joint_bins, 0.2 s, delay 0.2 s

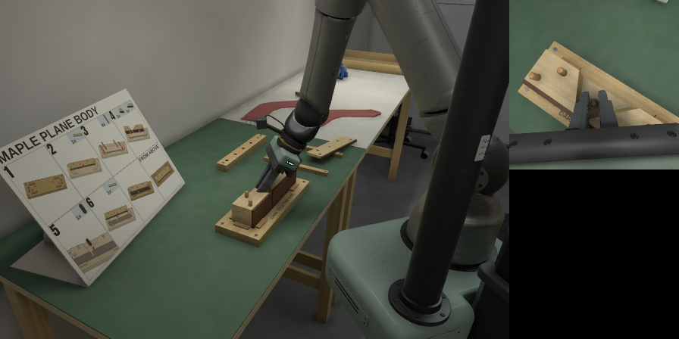R joints -46 28 -26 136 91 36 39, 382 246 872, 9 49 -86, 99 -17 0, 12. Torso joints 517. Camera -396 527 1365, 83 -28 -47, -32 -95 1

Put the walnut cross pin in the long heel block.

128 129 128 128 129 128 127 0 128
